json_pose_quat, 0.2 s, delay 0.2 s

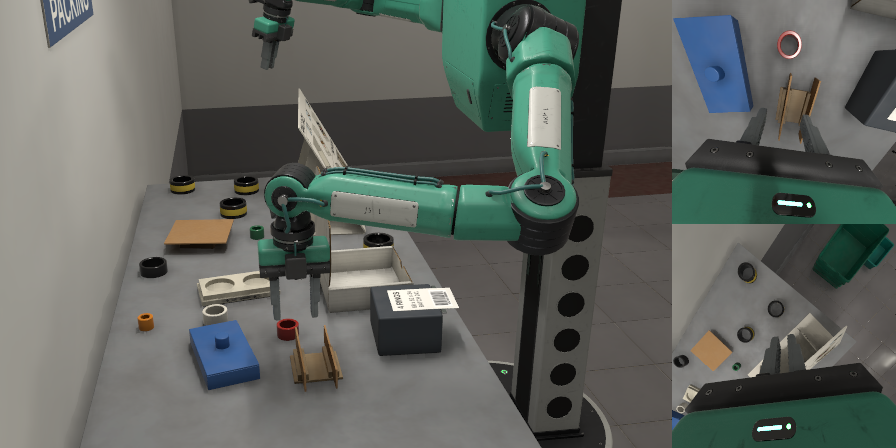R 550 -383 1152, 20 -18 -96, -64 -77 0, 12. L 538 488 903, 1 0 -100, -100 -3 -1, 50. Base. Camera 579 1564 1494, -9 -92 -38, -99 11 -2
{"right": {"position": [0.550, -0.383, 1.152], "rotation": [0.048, 0.932, -0.335, 0.127], "gripper": 0.012}, "left": {"position": [0.538, 0.488, 0.903], "rotation": [0.003, -0.719, 0.695, -0.001], "gripper": 0.050}, "base": [0.000, 0.000, 0.000]}

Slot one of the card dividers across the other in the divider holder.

{"left": {"position": [0.535, 0.486, 0.881], "rotation": [0.002, -0.722, 0.692, -0.001], "gripper": 0.024}}
